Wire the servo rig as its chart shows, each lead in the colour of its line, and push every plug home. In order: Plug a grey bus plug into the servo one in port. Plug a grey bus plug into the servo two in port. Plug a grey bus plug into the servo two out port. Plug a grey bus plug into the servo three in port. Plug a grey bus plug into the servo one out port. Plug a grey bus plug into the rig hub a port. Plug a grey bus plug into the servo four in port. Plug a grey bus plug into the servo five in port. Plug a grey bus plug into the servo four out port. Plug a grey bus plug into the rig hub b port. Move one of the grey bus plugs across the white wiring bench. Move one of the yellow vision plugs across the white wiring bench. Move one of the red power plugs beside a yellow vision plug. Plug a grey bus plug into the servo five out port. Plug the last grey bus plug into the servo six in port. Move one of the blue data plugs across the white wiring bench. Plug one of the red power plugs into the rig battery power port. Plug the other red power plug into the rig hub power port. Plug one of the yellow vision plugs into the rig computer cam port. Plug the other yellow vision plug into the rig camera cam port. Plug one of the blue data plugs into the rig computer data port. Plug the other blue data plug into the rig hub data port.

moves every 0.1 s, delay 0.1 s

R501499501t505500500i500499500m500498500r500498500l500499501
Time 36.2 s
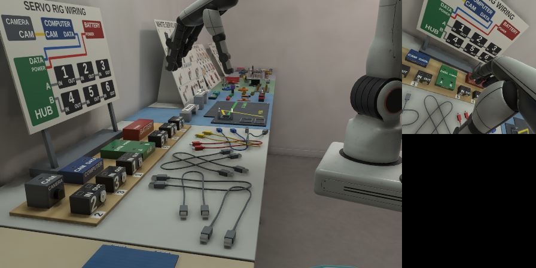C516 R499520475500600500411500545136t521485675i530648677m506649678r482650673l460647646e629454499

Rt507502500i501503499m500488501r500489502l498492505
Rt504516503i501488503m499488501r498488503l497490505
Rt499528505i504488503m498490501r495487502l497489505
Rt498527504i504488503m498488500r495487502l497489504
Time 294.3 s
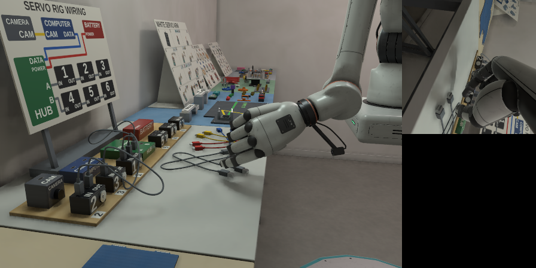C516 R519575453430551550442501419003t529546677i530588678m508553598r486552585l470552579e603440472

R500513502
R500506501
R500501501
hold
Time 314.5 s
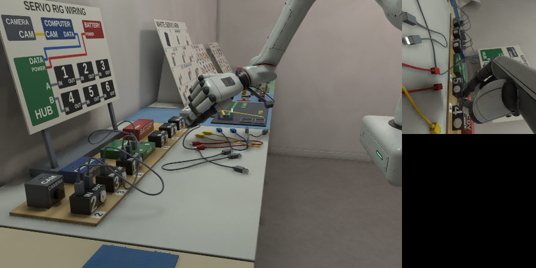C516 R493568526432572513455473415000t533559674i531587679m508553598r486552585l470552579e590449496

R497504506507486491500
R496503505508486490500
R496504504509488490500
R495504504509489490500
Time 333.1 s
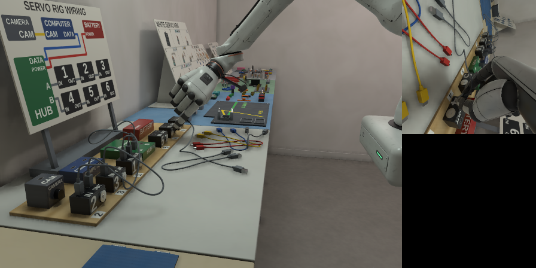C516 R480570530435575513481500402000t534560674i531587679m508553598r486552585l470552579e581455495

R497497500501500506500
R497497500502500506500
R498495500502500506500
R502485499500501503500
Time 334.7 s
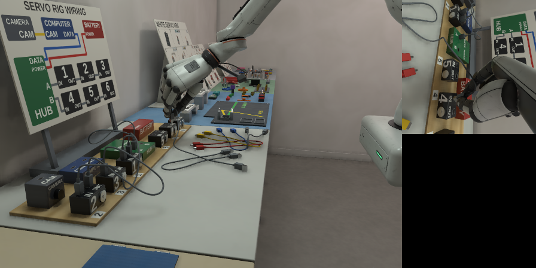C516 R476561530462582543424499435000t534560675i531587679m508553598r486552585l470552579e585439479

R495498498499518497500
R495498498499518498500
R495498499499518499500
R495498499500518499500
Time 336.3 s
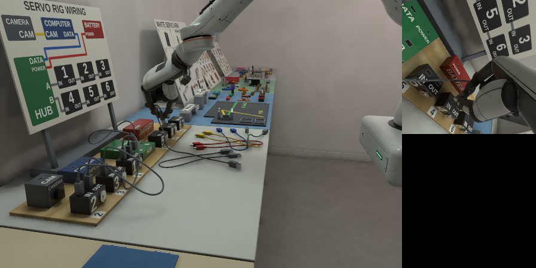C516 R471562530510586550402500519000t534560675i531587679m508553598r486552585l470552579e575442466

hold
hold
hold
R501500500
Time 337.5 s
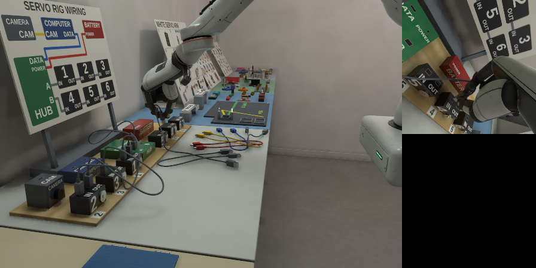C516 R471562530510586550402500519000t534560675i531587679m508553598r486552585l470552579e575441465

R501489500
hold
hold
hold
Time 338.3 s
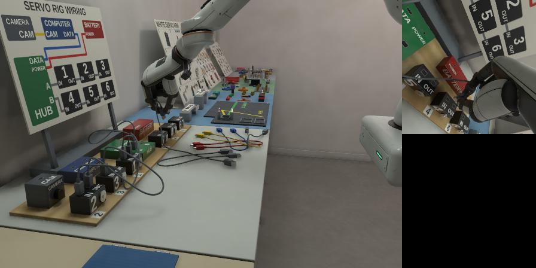C516 R471559530510586550402500519000t534560675i531587679m508553598r486552585l470552579e576440465

R497499497 B496496500
R495499496 B495495500
R494498496 B494494500
R492499495 B493493500
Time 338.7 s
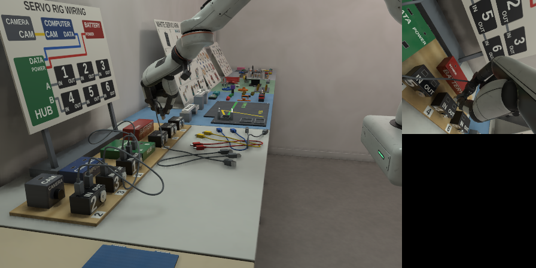C516 R470559530510586550402500519000t534560675i531587679m508553598r486552585l470552579e577441466

R492500494 B492492500
R490499493 B491491500
R489498492 B490491499
R489499492 B489490499
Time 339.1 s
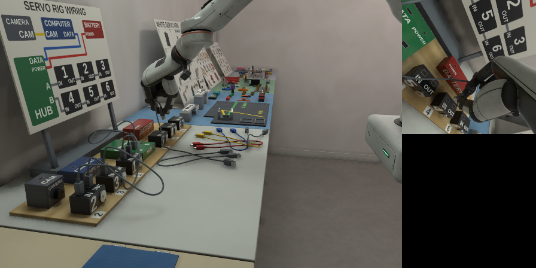C516 R470559530510586550402500519000t534560675i531587679m508553598r486552585l470552579e579443468

R488499492 B489489500
R487499492 B489489500
R487498492 B489489500
R487499491 B488488500
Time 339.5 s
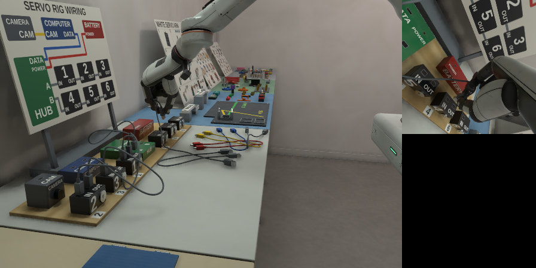C516 R471559531510586550402500519000t534560675i531587679m508553598r486552585l470552579e581445470

R488499491500500501500 B489489500
R488499492 B489489500
R488499492 B489489500
R488498492 B489489499
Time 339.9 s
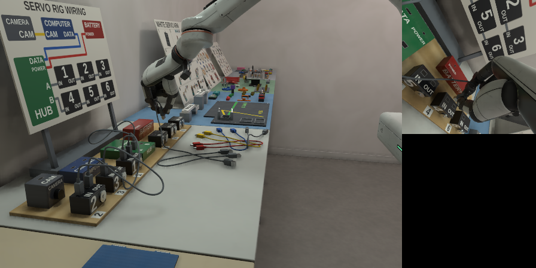C516 R471559530510586550402500520000t534560675i531587679m508553598r486552585l470552579e584448472

R488498492 B490490499
R490500493 B491491500
R490499493 B491492500
R492498494 B492492500
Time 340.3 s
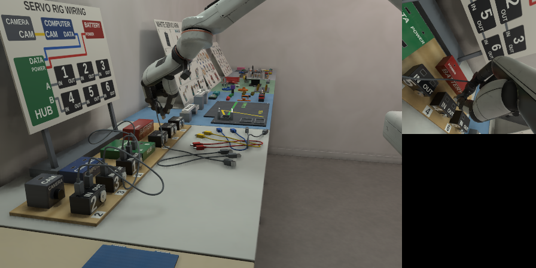C516 R470559531510586550402500520000t534560675i531587679m508553598r486552585l470552579e587452475

R494499495 B493493500
R494500496 B494494500
R496499497 B496496500
R497498498 B497497500
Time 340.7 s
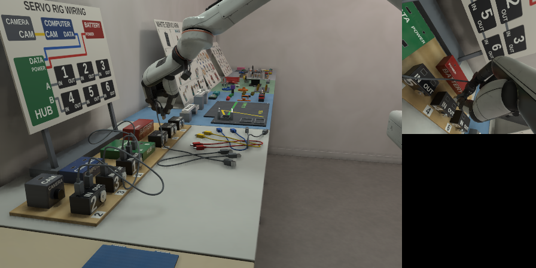C516 R471559531510586550402500519000t534560675i531587679m508553598r486552585l470552579e588454476

hold
hold
R501499499
hold
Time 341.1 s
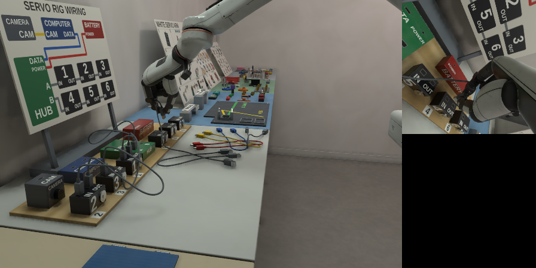C516 R471559531510586550402500519000t534560675i531587679m508553598r486552585l470552579e588454476

R501499500
hold
hold
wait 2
R501504500
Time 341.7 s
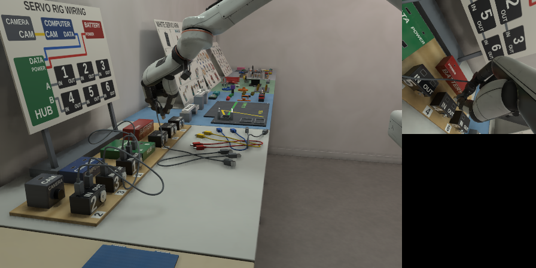C516 R471559531510586550402500519000t534560675i531587679m508553598r486552585l470552579e588454476

R501509500
R501508500
hold
hold
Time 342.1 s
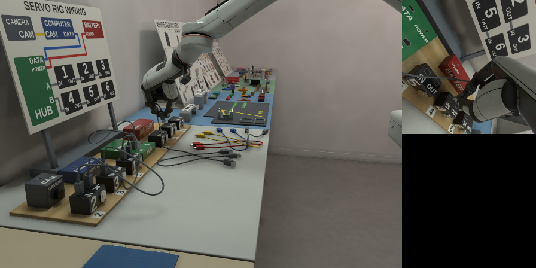C516 R471562531510586550402500520000t534560675i531587679m508553598r486552585l470552579e587455476

hold
hold
hold
R501498500
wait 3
R503501502498497503500
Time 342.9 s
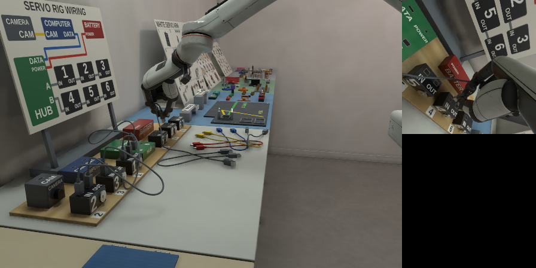C516 R471562531510586550402500519000t534560675i531587679m508553598r486552585l470552579e588455476

R504503504496494506500
R505504506494493508500
R505505505494493508500
R505503504495494507500
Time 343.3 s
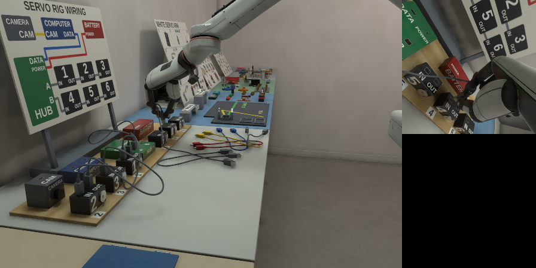C516 R471563532498589545401492511000t534560675i531587679m508553598r486552585l470552579e591452480

R504503502496495505500
R502502502497496504500
R502502502497497503500
R503501501498498502500
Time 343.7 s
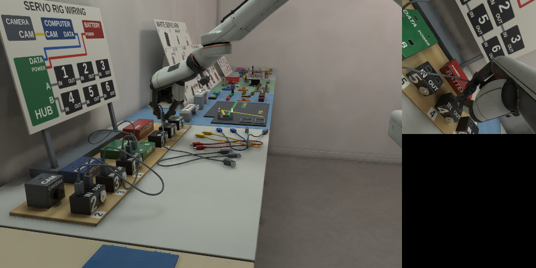C516 R471565533489591540401486505000t534560675i531587679m508553598r486552585l470552579e593451483

hold
hold
hold
hold
hold
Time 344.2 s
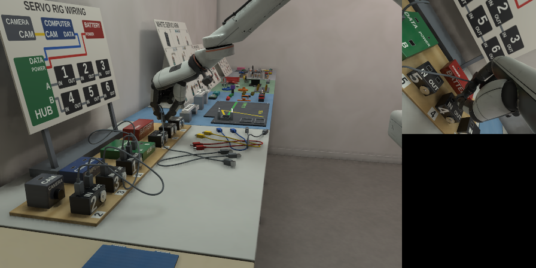C516 R472565533487591539401485504000t534560675i531587679m508553598r486552585l470552579e593450483

R502500499
hold
hold
R502499500
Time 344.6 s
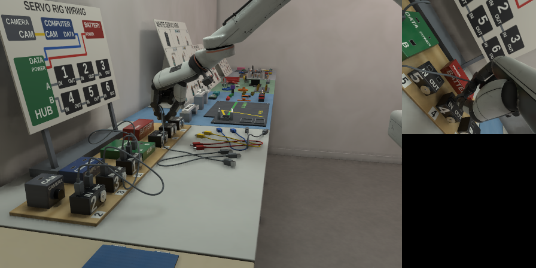C516 R472565533487591539401485504000t534560675i531587679m508553598r486552585l470552579e593450483

R503499500500501501500
R502499500500501502500
hold
hold
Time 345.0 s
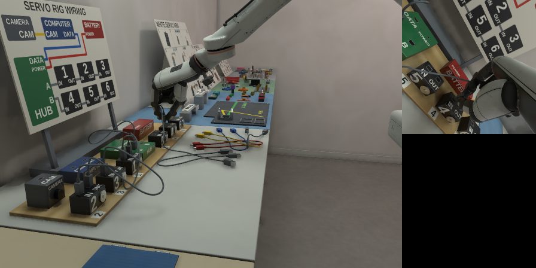C516 R472565533487591539401484505000t534560675i531587679m508553598r486552585l470552579e594450483

R502501500500500501500
R502503500
R501504500
R501503500
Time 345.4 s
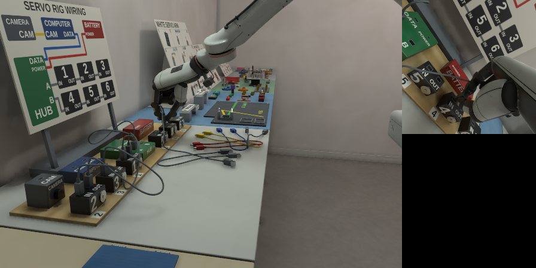C516 R472566533486591539402483505000t533560675i531587679m508553598r486552585l470552579e593451483

R501502500
hold
hold
hold
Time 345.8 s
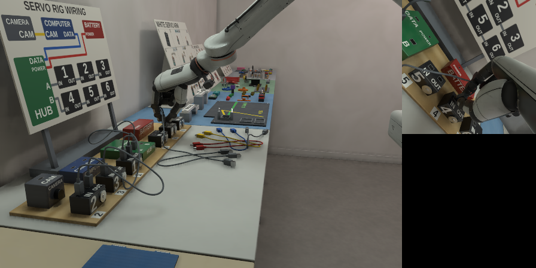C516 R472567533486591539402483505000t533560675i531587679m508553598r486552585l470552579e593451484

R501502500
R501504500
R501506500
R501506500
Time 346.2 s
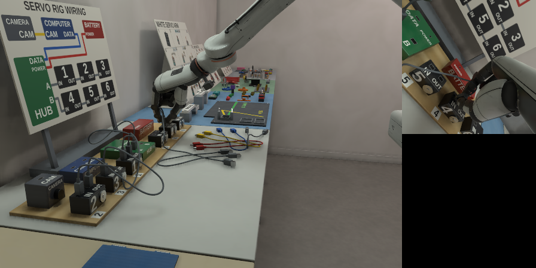C516 R472568533486591539402483505000t533560674i531587679m508553598r486552585l470552579e593451484

R501507499
R501508499
R501509500
R501511500
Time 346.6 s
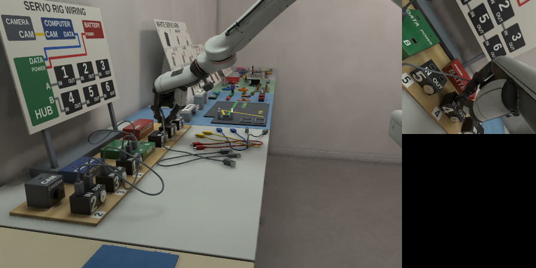C516 R472569533485591539402482505000t533561674i530587679m508553598r486552585l470552579e592452484

hold
Rt498514495
Rt496514495
Rt494514495
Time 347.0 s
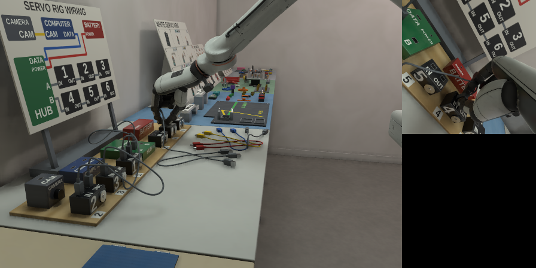C516 R472569533485591539402482505000t531561674i530588679m508553598r486552585l470552579e592452484

Rt493514494
hold
hold
R502507500
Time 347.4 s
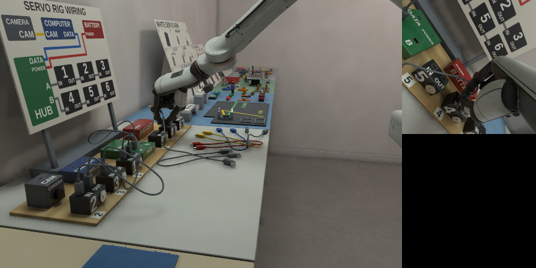C516 R472570532486591539402482505000t529561674i530588679m508553598r486552585l470552579e592452484

R503507500
R503508500
R503509500
hold
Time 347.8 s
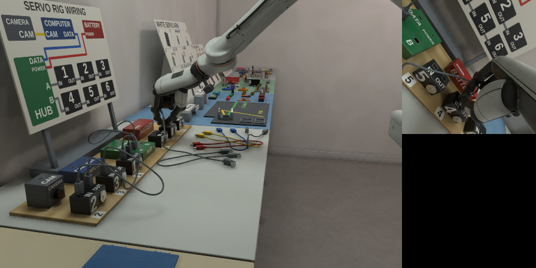C516 R472570532485591539402482505000t528563673i530589680m508553598r486552585l470552579e592452484

hold
hold
R502504501
R502500500
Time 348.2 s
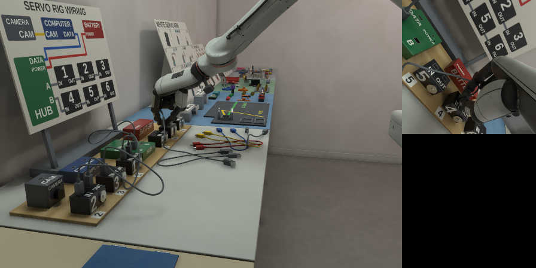C516 R472570532485591539402482505000t528563673i530589680m508553598r486552585l470552579e592452484

R502499500
hold
Rt501512496
Rt502512496
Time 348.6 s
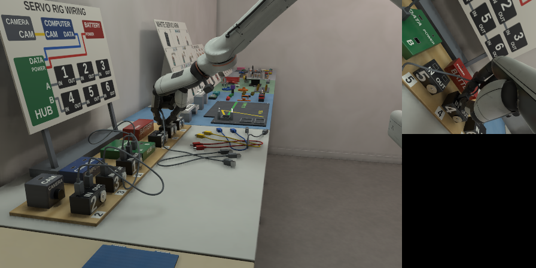C516 R472570532486591539402483505000t528562673i530589680m508553598r486552585l470552579e592452483

Rt506484504i499500500
Rt509485502
Rt510487501i500499500
Rt510487501
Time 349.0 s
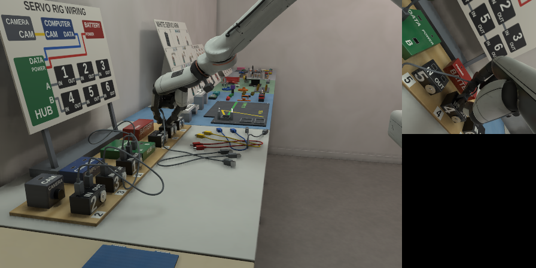C516 R472569532486591539402482505000t532556674i530590680m508553598r486552585l470552579e593451483

Rt508482502
Rt505477504i501497499
Rt501474505
Rt495473505i500497499
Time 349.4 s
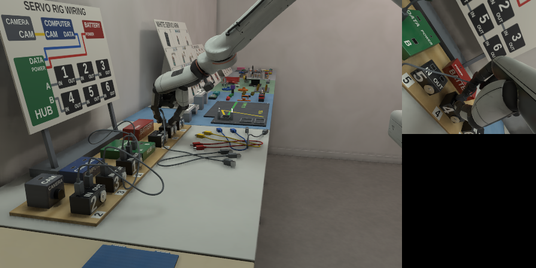C516 R472568532486591539402482505004t537545675i531589680m508553598r486552585l470552579e593451483

Rt491474504i499498499
Rt494504500i498496499
Rt499515499i498495499
Rt502517498i498495499
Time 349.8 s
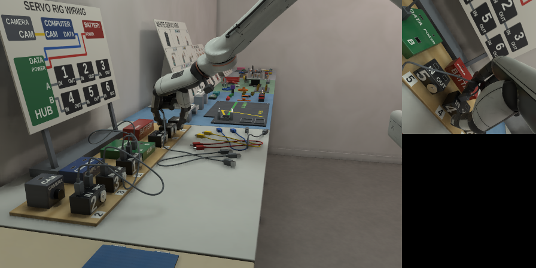C516 R473570532486591539402483505019t530531679i530590680m508553598r486552585l470552579e592452483

Rt501510498i499494499
Ri500494499
Rt498506499i501497499
Rt498515498i502495498
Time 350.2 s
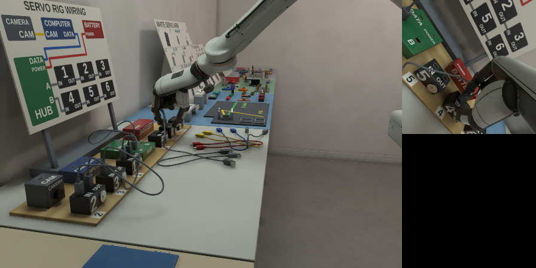C516 R473570532486591539402483505010t531540677i529589680m508553598r486552585l470552579e592452483

Rt496517498i502496499
Rt497517497i501495498
Rt501513498i499493498
Rt502509498
